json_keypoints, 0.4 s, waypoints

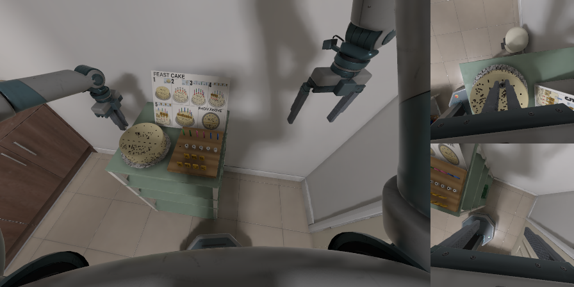R 491 -347 333, -1 0 -100, 0 -100 0, 128. L 682 415 134, 0 0 -100, 98 -21 0, 17. Base. Camera 130 -2 712, 59 -4 -81, -6 -100 0
{"right": {"points": [491.7, -346.8, 452.9, 491.3, -272.7, 332.9, 490.9, -420.7, 332.8]}, "left": {"points": [681.6, 414.8, 253.8, 699.6, 410.8, 133.8, 663.6, 418.6, 133.8]}, "base": [0.0, 0.0, 0.000]}

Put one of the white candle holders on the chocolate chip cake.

{"right": {"points": [491.2, -346.9, 452.9, 491.0, -272.9, 332.9, 491.0, -420.9, 332.9]}, "left": {"points": [683.8, 414.4, 241.8, 693.6, 412.3, 121.8, 673.7, 416.9, 121.8]}, "base": [0.0, 0.4, -0.001]}
